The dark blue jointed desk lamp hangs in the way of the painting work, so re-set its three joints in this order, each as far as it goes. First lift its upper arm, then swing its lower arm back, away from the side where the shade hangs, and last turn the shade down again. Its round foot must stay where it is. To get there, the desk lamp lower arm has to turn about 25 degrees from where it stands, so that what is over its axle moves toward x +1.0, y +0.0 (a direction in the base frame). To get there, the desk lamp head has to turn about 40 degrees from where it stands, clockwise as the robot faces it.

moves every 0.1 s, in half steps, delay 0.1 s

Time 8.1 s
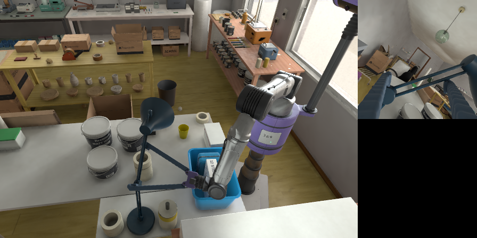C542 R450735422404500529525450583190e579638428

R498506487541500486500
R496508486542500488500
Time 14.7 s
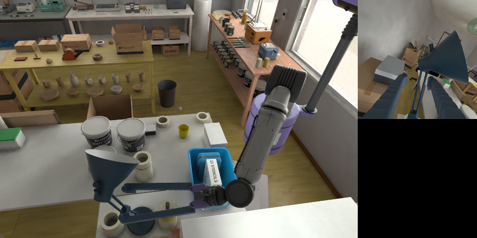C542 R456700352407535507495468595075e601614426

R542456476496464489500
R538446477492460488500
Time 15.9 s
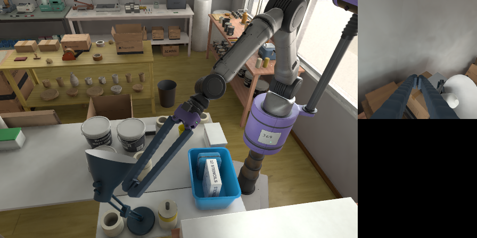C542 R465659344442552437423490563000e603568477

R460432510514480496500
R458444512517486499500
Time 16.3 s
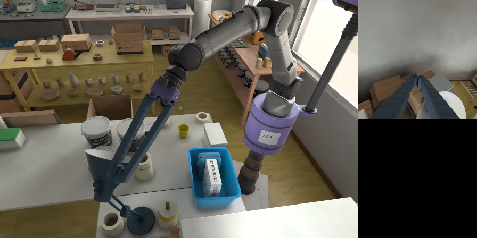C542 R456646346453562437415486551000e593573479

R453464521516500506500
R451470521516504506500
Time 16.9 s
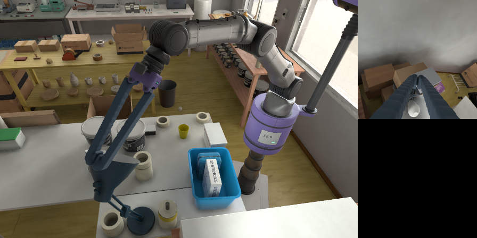C542 R441638353449571451417474549000e579589469

R478492510503506505500
R485494508
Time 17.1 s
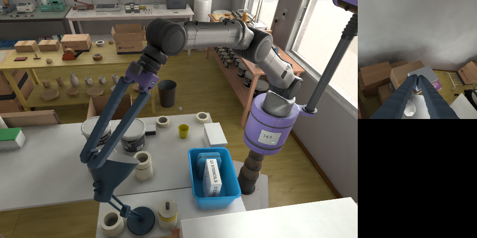C542 R438638354447571454418472550000e576594466

hold
hold
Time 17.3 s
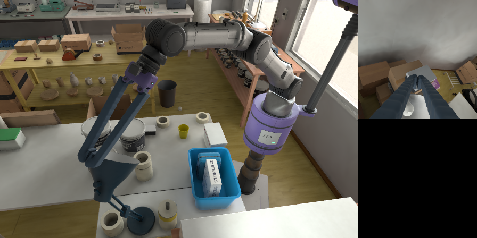C542 R436637354446571455419470551000e575596465

hold
hold
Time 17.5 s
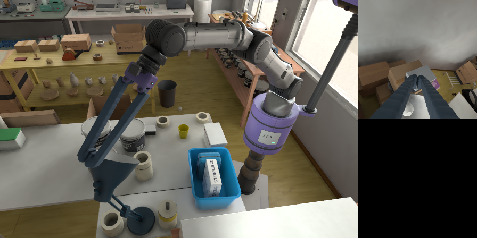C542 R436637354446571455419470551000e575595465

hold
R502504504
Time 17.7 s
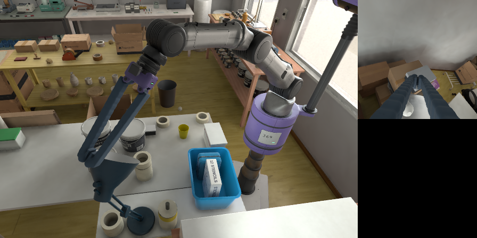C542 R436637354445571455419470551000e575595465

R502514504
R502524507
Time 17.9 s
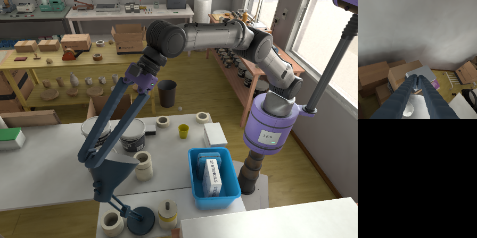C542 R436639354445571455419470551000e576594465

R503530508
R505528512
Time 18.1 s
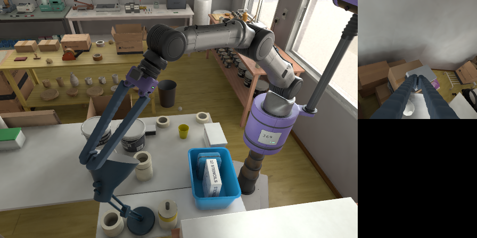C542 R436642355445570455419470551000e577593466

R505520515
R506514518
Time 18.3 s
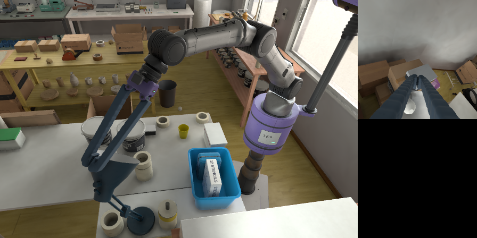C542 R437645356445570455419470551000e579590468

R507514519
R508512518
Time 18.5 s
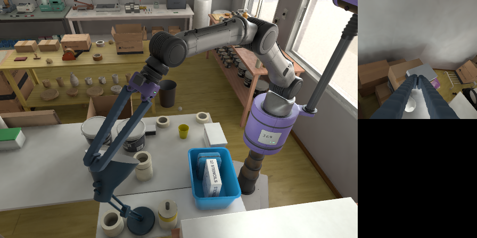C542 R437647358445570454419470551000e580587470

R508516518
R507518519
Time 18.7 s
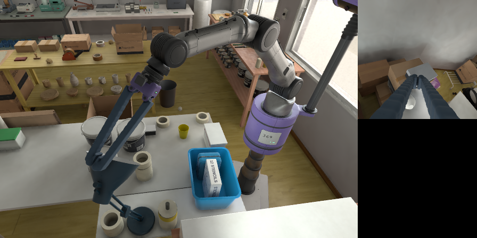C542 R438648359445570454419470551000e581585471

R507518516
R507520516
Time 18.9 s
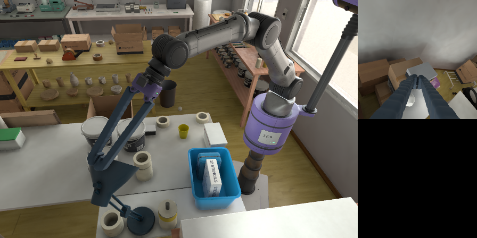C542 R438650361445570454419470551000e583583473

R507522516
R505522515
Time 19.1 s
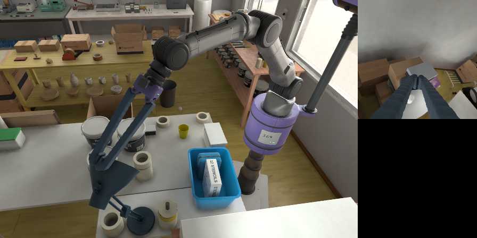C542 R439652362445570454419470551000e583582474

R505522515
R504524514
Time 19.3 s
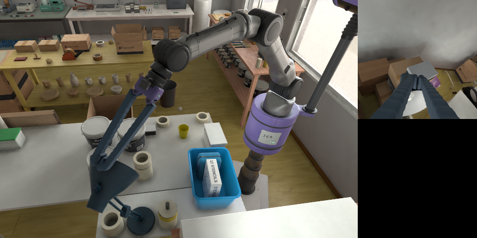C542 R439654363445570454420470551000e584581475

R505522512
R503520508
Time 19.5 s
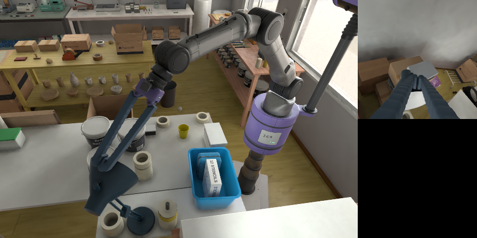C542 R439656364445570454420470551000e585580476

R502516507
R502514507
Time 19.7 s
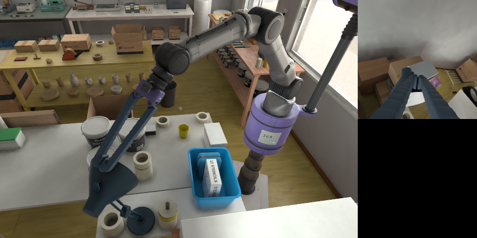C542 R440657364445570454420470551000e585580476

hold
R502514504
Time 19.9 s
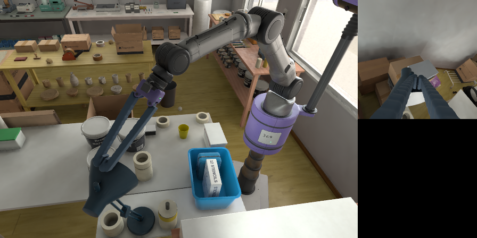C542 R440657365445570454420470551000e585580476

hold
R502512504
R502500501
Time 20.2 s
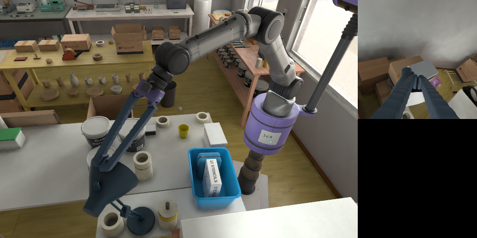C542 R440657365445570454420470551000e585580476

R502482501
R507450504
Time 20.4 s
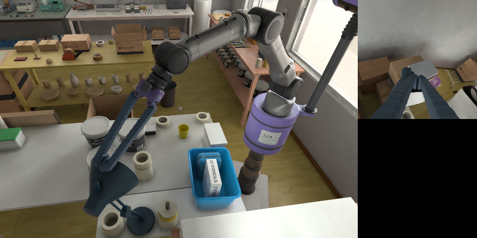C542 R440657365445570455419470551000e585580476

R514422512500500500540
R527414523500500500540
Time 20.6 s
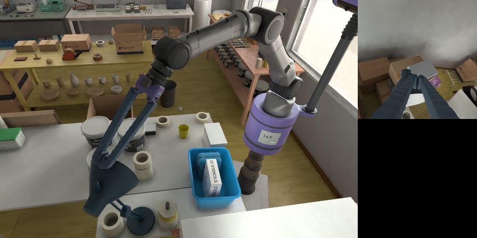C542 R441651365445571455419470551000e585580476

R537424534500500500540
R547436543500500500540
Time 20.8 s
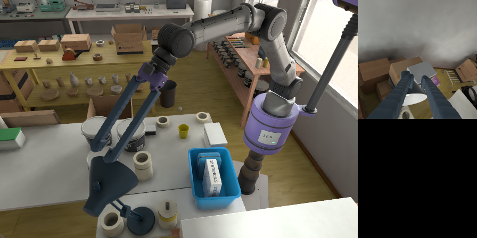C542 R444642368445570455419470551042e587577478

R556446551500500500540
R562456556501500498540
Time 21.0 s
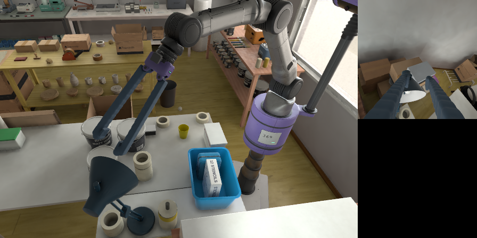C542 R449636372445570455420470551073e593571482

R564464555501500498540
R553476546503500497540
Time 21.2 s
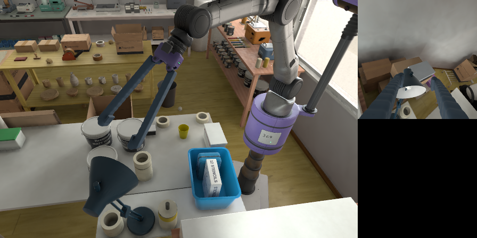C542 R456632379445570454420470551107e600565488

R538484533503500497540
R517494514503500497540
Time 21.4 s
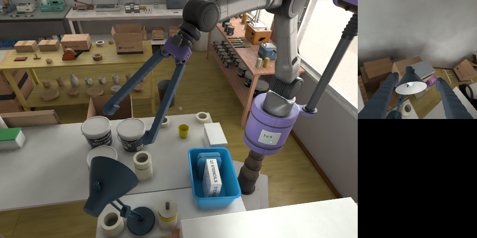C542 R462630383445570455420470551145e606560493

R505498504501500498534
hold
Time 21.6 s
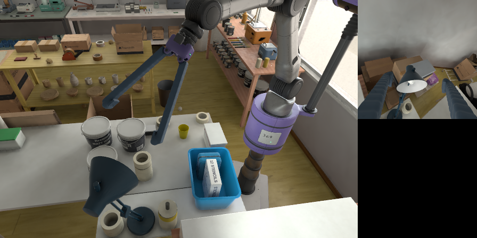C542 R463629384445570455420470551186e609558494

hold
hold
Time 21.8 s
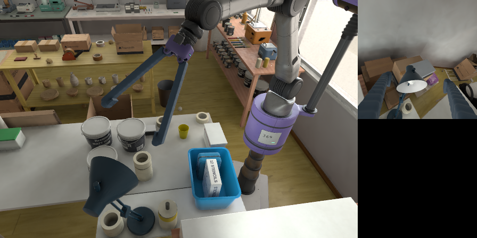C542 R463629384445570455420470551190e609558494

hold
hold
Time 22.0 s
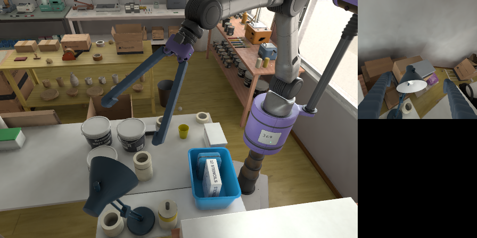C542 R463629384445570455419470551190e608558494

hold
hold
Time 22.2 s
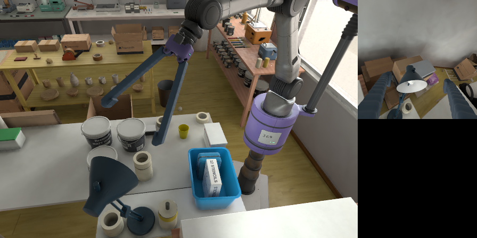C542 R463629384445570455419470551190e608559494

hold
R502498501
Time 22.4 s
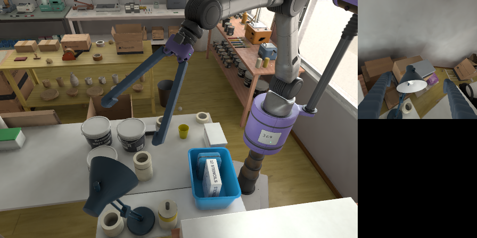C542 R463629384445570455419470551190e608559494

hold
hold
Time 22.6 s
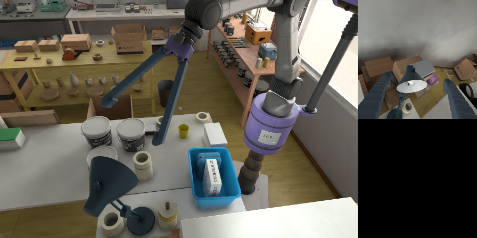C542 R463629384445571455419470551190e608559494

done
